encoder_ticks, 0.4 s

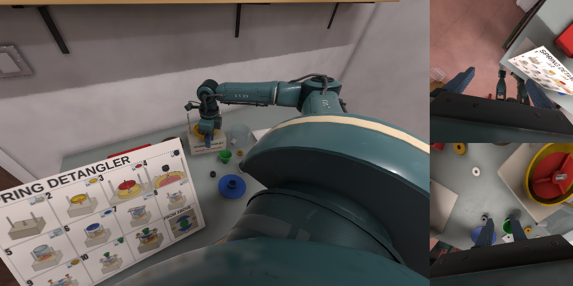R joints 67 79 -74 102 -96 84 -2, 408 -436 124, 1 0 -100, 41 -91 0, 34. L joints 132 41 -113 89 -60 98 -137, 464 230 390, 0 0 -100, 0 -100 0, 110. Torso joints 455. Base. Head -51 41. Camera 82 -65 550, 47 -58 -66, -78 -63 0
2808,2950,1205,3204,959,3000,2024,34,3551,2520,766,3061,1370,3158,493,110,455,0,0,2048,1466,2520

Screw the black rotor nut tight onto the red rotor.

2730,2996,1167,3370,897,2910,2345,34,3551,2520,766,3061,1369,3158,493,110,455,0,0,2048,1468,2519
